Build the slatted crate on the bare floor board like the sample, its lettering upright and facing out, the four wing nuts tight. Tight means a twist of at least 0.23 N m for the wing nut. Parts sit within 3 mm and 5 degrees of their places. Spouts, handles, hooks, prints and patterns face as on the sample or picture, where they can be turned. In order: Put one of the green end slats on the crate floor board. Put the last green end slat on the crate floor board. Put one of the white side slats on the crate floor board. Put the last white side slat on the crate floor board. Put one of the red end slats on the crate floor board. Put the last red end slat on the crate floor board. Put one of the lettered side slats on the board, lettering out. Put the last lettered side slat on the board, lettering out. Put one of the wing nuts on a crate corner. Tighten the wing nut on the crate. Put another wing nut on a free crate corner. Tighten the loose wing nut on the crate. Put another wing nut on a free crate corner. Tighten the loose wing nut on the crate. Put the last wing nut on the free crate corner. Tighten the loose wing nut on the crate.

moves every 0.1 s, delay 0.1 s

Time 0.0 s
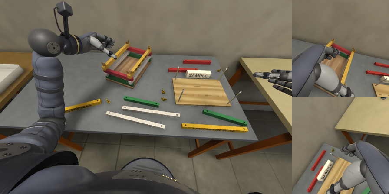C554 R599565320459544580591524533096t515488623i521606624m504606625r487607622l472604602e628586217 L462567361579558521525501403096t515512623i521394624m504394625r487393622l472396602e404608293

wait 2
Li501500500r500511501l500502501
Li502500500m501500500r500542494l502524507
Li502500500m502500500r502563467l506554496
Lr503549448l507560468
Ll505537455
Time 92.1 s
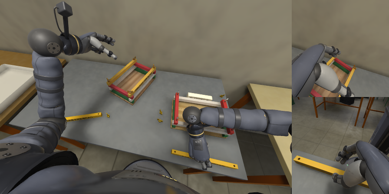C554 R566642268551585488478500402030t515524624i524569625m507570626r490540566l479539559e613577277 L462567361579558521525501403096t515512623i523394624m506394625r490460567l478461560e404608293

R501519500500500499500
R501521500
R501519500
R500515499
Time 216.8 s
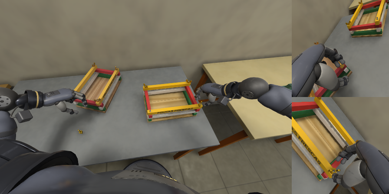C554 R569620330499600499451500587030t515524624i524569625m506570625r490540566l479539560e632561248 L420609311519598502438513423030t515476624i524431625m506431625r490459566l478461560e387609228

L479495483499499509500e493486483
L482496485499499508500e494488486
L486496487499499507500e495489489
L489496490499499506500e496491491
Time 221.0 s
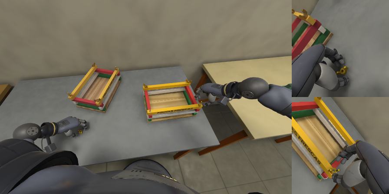C554 R569620330499600499451500587030t515524624i524569625m506570625r490540566l479539560e632561248 L407653301501600500438500421029t515476624i524432625m506432625r490459566l478461560e402612207

Li500505500m500505500
Lt500495500i500505500m500505500
Lt500495500i500505500m500505500
Lt500495500i500505500m500505500
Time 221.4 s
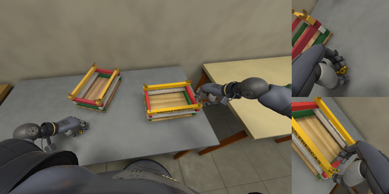C554 R569620330499600499451500587030t515524624i524569625m506570625r490540566l479539560e632561249 L407653301500600500438500421018t515472625i524438626m506439625r490459566l478461560e402611207

Lt500494500i500505500m500505500
Lt500493500
Lt500493500
Lt500494498i499502499m500502499l501500499
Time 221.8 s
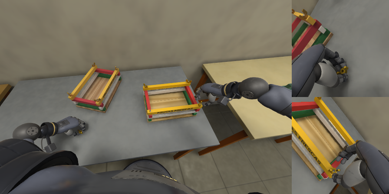C554 R569620330499600499451500587030t515524624i524569625m506570625r490540566l479539560e632561249 L407653301500600500438500421010t515468626i524442626m506443626r490459566l478461560e402611207

Lt500491497i499505498m500504498r500500497l501500497
Lt500493497i499504498
Lt500491498i499505499m500504499r500500497l501500497
Lt500491498r500500497l500500498
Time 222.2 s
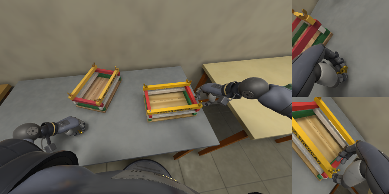C554 R569620330499600499451500587030t515524624i524569625m506570625r490540566l479539560e632561248 L407653301500600500438500421009t515467625i524443625m506444625r490460563l479461557e402611207

Ll500500498
Lr500500497l500500498
hold
Rt500504500i500497500m500496500 L500500500r500499498l501499498
R497497502500498500500t500505500i500496500m500495500 L500495500e502501501
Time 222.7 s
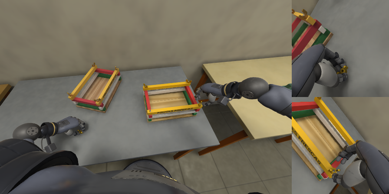C554 R569620330499600499451500587028t515525624i524568625m506569625r490540566l479539560e632561248 L407653301500600500438500421008t515467625i523444626m506444625r490460559l479460554e402611207

R492495505500495499500i500496500m500495500 L500486501
R484497509500491499500t500504500i500496500m500495500 L502471504501502500500r500499499l500499499
R476503512500487500500t500504500i500496500m500495500 L505460507500504500500
R471509516500484500500i500496500m500495500 L512455514500508500500
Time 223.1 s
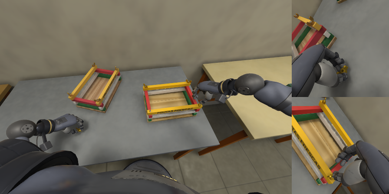C554 R563619333500600499440501580016t515531624i524563625m506562625r490540566l479539560e630562255 L408642303500600500436501423008t515467625i523444626m506444626r490458558l479459552e398610210

R469515517500482500500t500504500i500495500m500495500 L519456521500513500500
R468520518500481500500t500504500i500495500m500495500 L525462526500516500500
R468525517500481500500t500504500i500495500m500495500 L530469527499518500500
R469531517501482500500t500504500i500495500m500495500 L534476526499519500500
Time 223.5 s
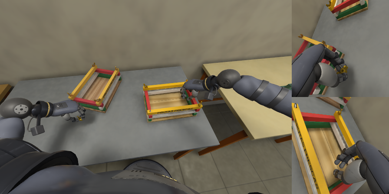C554 R549627341501600499421501561006t516535624i524557625m506556625r490540566l479539560e622567269 L418626313500600500421500439008t515467625i523444626m506444626r490458558l479459552e384606229

R471537515501484500500t499504500i500495500m500495500 L536481525500519499500e481489556
R478539511500487500500t499504500i500495500m500496500 L539485523501519499500e487489555
R486538507500491500500t500504500 L542487521501519499500e492488555
R494529503t500503500i500499500 L544489517500519500500e498490555
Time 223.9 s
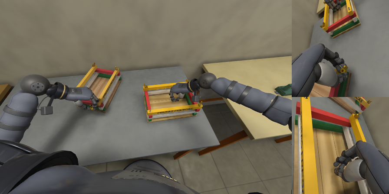C554 R540643346501600499410501544000t515540624i524551626m506551626r490540566l479539560e612576279 L435619322500600500407500464008t515467625i523444626m506444626r490458558l479459552e377601253

R498519501t501505499i499497499m500497499r500500499 L546491515500519499500e508495554
R500513500t501510496i499494498m500495497r500500497l500500498 L549493512500519499500e518503552
R501512499t501509497i499495498l501500497 L551495509501519499500e528510550
R502511499t500503499i499498499m499498499r500500497 L552496506501519499500e535514547
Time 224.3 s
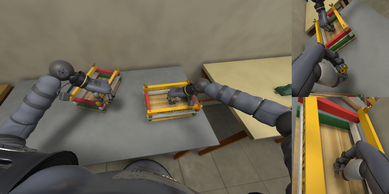C554 R539650346501600500410501544000t515542624i524549625m507550625r490540564l479539558e610580279 L454616328499600500400499491008t515467625i523444626m506444626r490458558l479459552e384601276

R504513498500500500500t500506498i499498499m499498499r500500497l501500497 L553497503500519499500
R504516498t501511496i498495498m499495497r500500497 L555499501500519499500
R504518499t501513495i498493498m500494497r500500497l500500498 L555501498500519499500
R504519499r500500497l500500498 L555503494500519499500
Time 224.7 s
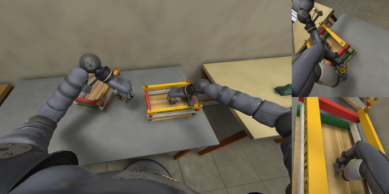C554 R539650347500600501410499544000t515542624i523550625m506549625r491540561l479539555e610581280 L477615328500600500402500519008t515467625i523444626m506444626r490458558l479459552e401605294

Rl500501498 L554504491500518500500
Ri498494497r499501498l500501498 L550506489500517500500
L544507489500515500500
L532508492499510499500
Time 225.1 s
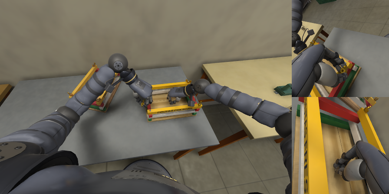C554 R539650347500600501410499544000t515542624i523549625m507549625r490541558l479540552e610581280 L498617322499600501410499543008t515467625i523444626m506444626r490458558l479459552e419607304

Rr500501499l500501499 L519508496499506499500
L508505500
hold
Rr500501499l500501499
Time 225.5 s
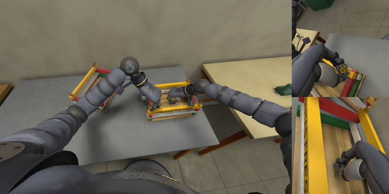C554 R539650347500600501410499544000t515542624i523550625m507549625r490541557l478541551e610581280 L503618320500600500412500548008t515467625i523444626m506444626r490458558l479459552e423608304

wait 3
L501502504
L502503506
L502503506
Lt500493498m499504498
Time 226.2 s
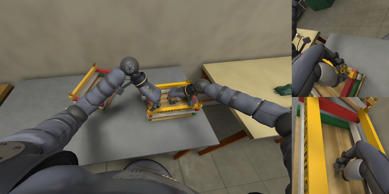C554 R539650347500600501410499544000t515542624i523550625m507549625r490542556l478542551e610581280 L503619321500600500412500548008t515467625i523444626m506444626r490458558l479459552e423608304

hold
hold
L501505503
L501508502e502505495
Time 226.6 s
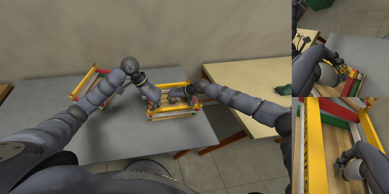C554 R539650347500600501410499544000t515542624i523550625m507549625r490542556l478542551e610581280 L503619321500600500412500548008t515467625i523444626m506445625r490458558l479459552e423609304

L501510502
L502510502
L501510503
L501507504
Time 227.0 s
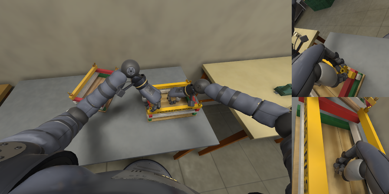C554 R539650347500600501410499544000t515542624i523550625m507549625r490542556l478542551e610581280 L504623321500600500412500548008t515467625i523444626m506445625r490458558l479459552e423611302

L501504504
hold
hold
L500504503t500490497i500505498m500504498
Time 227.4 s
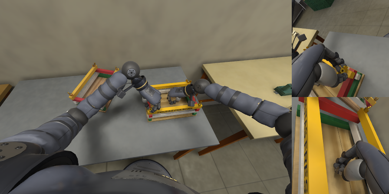C554 R539650347500600501410499544000t515542624i523550625m507549625r490542556l478542551e610581280 L504624321500600500412500548008t515467625i523444626m506445625r490458558l479459552e423611302

L500505503t500488497i499506498m500505498r499499499
L501506503l500499499
L501506504t500491497i499505498m500504498
Lt500497499i500502499m500501499r501500500l500501500
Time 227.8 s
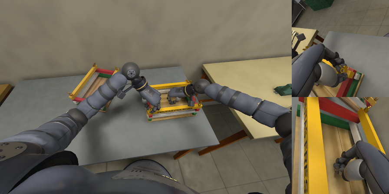C554 R539650347500600501410499544000t515542624i523550625m507549625r490542556l478542551e610581280 L504625321500600500412500548007t515467625i524444626m506445625r490457557l478458552e423611301

Lt500501500i500499500m500499500r501501501l500501501
Lt500502500i500498500m500498500
Lt500503500i500496500m500497500
Lt500504500i500496500m500496500
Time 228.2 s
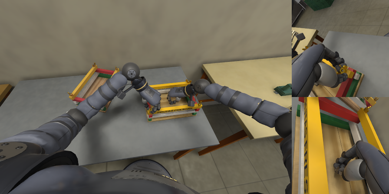C554 R539650347500600501410499544000t515542624i523550625m507549625r490542556l478542551e610581280 L504626321500600500412500548011t515469625i524442626m506443625r491458558l478459552e423611301

Lt500510500i500487500m500487500r500501502l501501502
Lt500507500i500489500l501501504
Li500493500r499501506
hold
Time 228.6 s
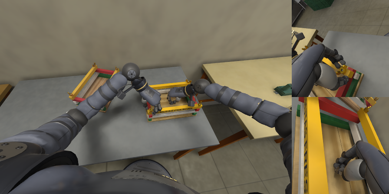C554 R539650347500600501410499544000t515542624i523550625m507549625r490542556l478542551e610581280 L504626321500600500412500548031t515477625i524430625m506431625r491459560l479460555e423611301

Lr500500504l500500502
Lr500500502
L502501503r500500502l500500502
L506498503t500499500
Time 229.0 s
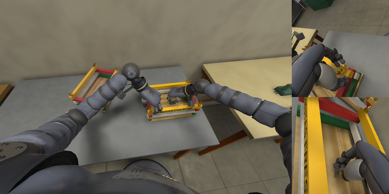C554 R539650347500600501410499544000t515542624i523550625m507549625r490542556l478542551e610581280 L504626321500600500412500548033t515477625i524429626m506429625r490460565l479460558e423611301

L509496503499500501500
L511498505l500501501
L511500507
L510501506
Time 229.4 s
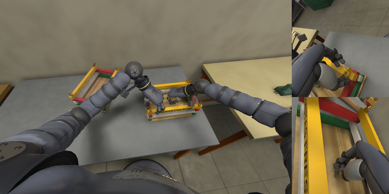C554 R539650347500600501410499544000t515542624i523550625m507549625r490542556l478542551e610581280 L508624321499600500412500548032t515477625i524429626m506429625r490460566l478461559e427610303

L510502504
L511502501t499499499
L511502498t499498499
L509501496t499497499
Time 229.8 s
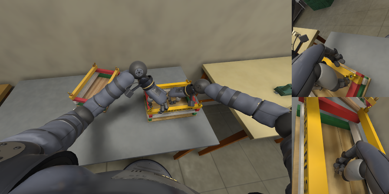C554 R539650347500600501410499544000t515542624i523550625m507549625r490542556l478542551e610581280 L511624321499600500412499548035t515480625i524429626m506429625r490460566l478461560e430611304

L506501494t500495499
L503502493
L500502493t502495499
L497502494
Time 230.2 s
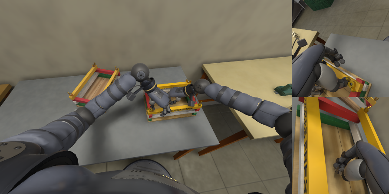C554 R539650347500600501410499544000t515542624i523550625m507549625r490542556l478542551e610581280 L513624317500600500412500548032t513477624i524429626m506429625r490460566l478461560e430612303

L495502494t503497500
L493502496
L491502499t503500501
L490502503t503502501
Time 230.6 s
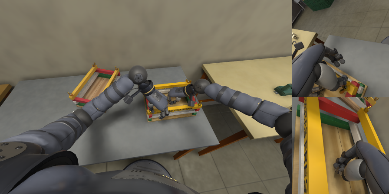C554 R539650347500600501410499544000t515542624i523550625m507549625r490542556l478542551e610581280 L510624314499600500412499548028t514472623i524429626m506429625r490460566l478461560e427612301

L490502505t503503501
L491502508t502504501
L493502511t501505501
L495502513t500505501
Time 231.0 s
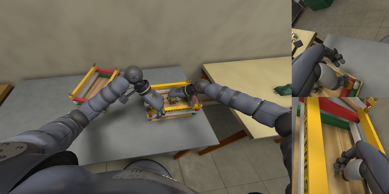C554 R539650347500600501410499544000t515542624i523550625m507549625r490542556l478542551e610581280 L506624315500600500412500548029t517474624i524429626m506429625r490460566l478461560e424612301

L497502514t499505501
L501502514t498505500
L504501513
L507501512t497503500
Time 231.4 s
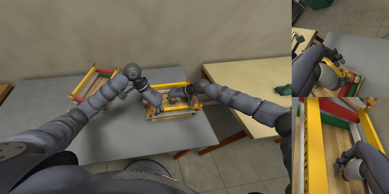C554 R539650347500600501410499544000t515542624i523550625m507549625r490542556l478542551e610581280 L505624320499600500412500548034t518478625i524429626m506429625r490460566l478461560e424611302

L509502510
L510502508t496500500
L511502505
L511502502t496498499
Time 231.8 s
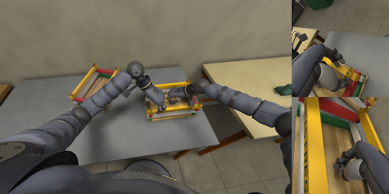C554 R539650347500600501410499544000t515542624i523550625m507549625r490542556l478542551e610581280 L509624322499600500412500548036t516481625i524429626m506429625r490460566l478461560e428610304

L511501499t497497499
L509501497t498496499
L507501495t499495499
L505502494t501494500
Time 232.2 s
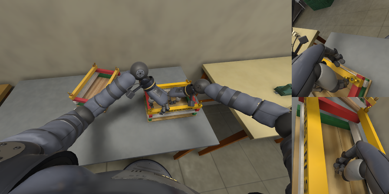C554 R539650347500600501410499544000t515542624i523550625m507549625r490542556l478542551e610581280 L512624319499600500412499548035t512480624i524429626m506429625r490460566l478461560e430611304

L502502493t502494500
L499502493t503495500
L496502493
L493502495t504497500
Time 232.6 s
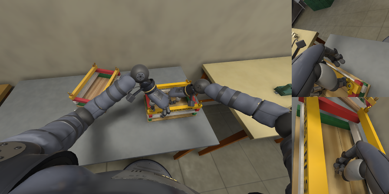C554 R539650347500600501410499544000t515542624i523550625m507549625r490542556l478542551e610581280 L512624315500600500412500548030t512475624i524429626m506429625r490460566l478461560e429612302

L491502498
L490502501t504501500
L490502504
L491502507t503504500
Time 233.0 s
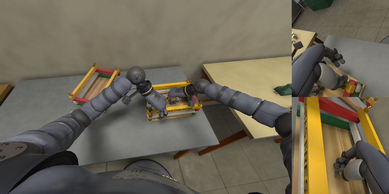C554 R539650347500600501410499544000t515542624i523550625m507549625r490542556l478542551e610581280 L508624314499600500412499548027t516472624i524429626m506429625r490460566l478461560e425612301

L492502510t502505501
L494502512t500506501
L496502513t499506501
L500502513t498506501
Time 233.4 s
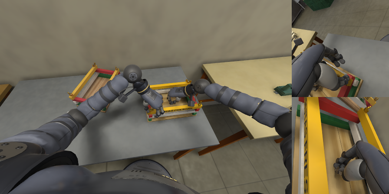C554 R539650347500600501410499544000t515542624i523550625m507549625r490542556l478542551e610581280 L505624317499600500412500548031t518476624i524429626m506429625r490460566l478461560e423611301

L503502513t498504500
Lt497503500
L502501506
Lt496501500
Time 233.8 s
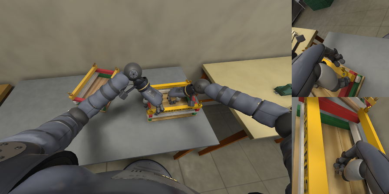C554 R539650347500600501410499544000t515542624i523550625m507549625r490542556l478542551e610581280 L505625320499600500412500548034t517479625i524429626m506429625r490460566l478461560e424611302

hold
Lt496500500
L504502507t497499500
L507502510
